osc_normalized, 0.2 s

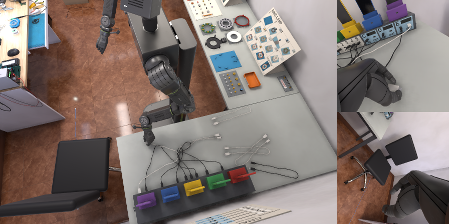R 337 -341 1039, 39 -18 -90, 42 91 0, 15, tips 13 20 105, 13 59 105, 6 37 62, -8 34 55, -18 33 50. L 244 314 799, 33 7 -94, 23 -97 1, 8, tips 13 -25 103, 13 -55 104, 5 -37 60, -8 -34 53, -18 -33 48. Base. Camera 187 657 2103, -11 -36 -93, -95 32 -1

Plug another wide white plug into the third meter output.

[0.000, 0.000, 0.000, 0.000, 0.000, 0.000, 0.62, 0.000, 0.000, 0.000, 0.000, 0.000, 0.000, 0.000, 0.000, 0.000, 0.000, 0.000, 0.000, 0.000, 0.000, 0.000, -0.062, -0.018, 0.086, 0.000, 0.000, 0.000, 0.72, -0.006, 0.049, 0.006, -0.007, -0.032, 0.008, 0.000, 0.002, 0.016, 0.000, -0.004, 0.024, -0.003, 0.001, 0.011, 0.000, 0.000, 0.000]
